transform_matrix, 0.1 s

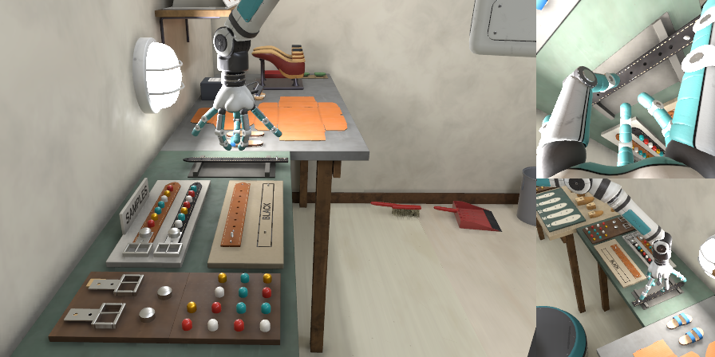R 706 -158 59, 0 1 -100, -41 91 1, 38, tips 0 -27 146, 111 -36 131, 16 22 147, -16 22 147, -111 -36 130. Base. Camera 134 798 437, 41 -82 -40, -90 -44 -1
matrix: -0.912 -0.409 0.000 0.706 -0.409 0.912 0.007 -0.158 -0.003 0.006 -1.000 0.059; gripper: 0.038; thumb: 0.000 -0.027 0.146; index: 0.111 -0.036 0.131; middle: 0.016 0.022 0.147; ring: -0.016 0.022 0.147; little: -0.111 -0.036 0.130
base: 0.000 0.000 0.000

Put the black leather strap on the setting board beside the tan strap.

matrix: -0.910 -0.414 0.000 0.707 -0.414 0.910 0.004 -0.159 -0.002 0.004 -1.000 0.059; index: 0.113 -0.037 0.129; ring: -0.016 0.023 0.146
